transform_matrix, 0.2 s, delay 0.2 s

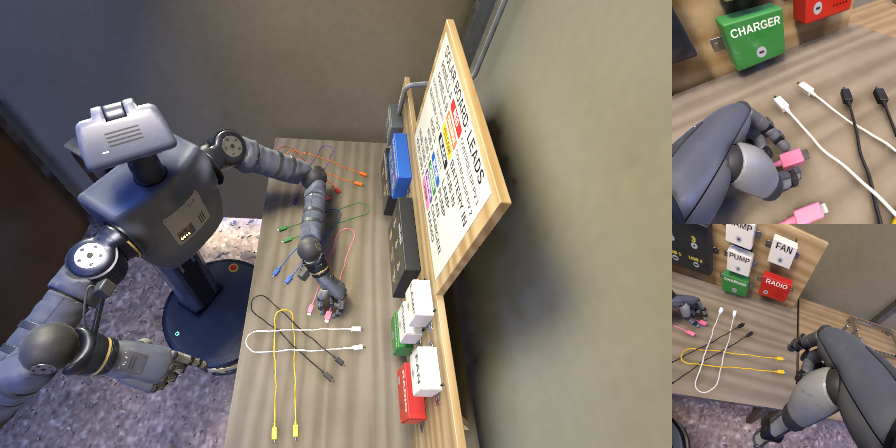R 385 -287 361, -6 25 -97, 97 26 1, 72, tips 15 -12 123, 15 106 124, 6 44 75, -10 40 67, -21 39 60. L 542 64 14, 12 -50 -86, -97 -24 1, 11, tips 16 -28 124, 16 -65 125, 6 -44 74, -10 -40 66, -21 -39 60. Base. Camera 723 -299 1116, -25 50 -83, 86 51 5
right matrix: -0.251 0.966 -0.061 0.385 0.933 0.258 0.250 -0.287 0.257 0.006 -0.966 0.361; gripper: 0.072; thumb: 0.015 -0.012 0.123; index: 0.015 0.106 0.124; middle: 0.006 0.044 0.075; ring: -0.010 0.040 0.067; little: -0.021 0.039 0.060
left matrix: 0.207 -0.971 0.118 0.542 -0.830 -0.239 -0.504 0.064 0.518 0.006 -0.855 0.014; gripper: 0.011; thumb: 0.016 -0.028 0.124; index: 0.016 -0.065 0.125; middle: 0.006 -0.044 0.074; ring: -0.010 -0.040 0.066; little: -0.021 -0.039 0.060
base: 0.000 0.000 0.000

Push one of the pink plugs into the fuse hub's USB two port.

right matrix: -0.250 0.966 -0.062 0.386 0.933 0.258 0.251 -0.287 0.258 0.004 -0.966 0.360; index: 0.016 0.106 0.124; middle: 0.006 0.043 0.075; ring: -0.010 0.040 0.066
left matrix: 0.214 -0.970 0.113 0.544 -0.831 -0.242 -0.501 0.063 0.514 0.013 -0.858 0.009; gripper: 0.021; thumb: 0.014 -0.022 0.125; index: 0.015 -0.071 0.126; middle: 0.006 -0.044 0.075
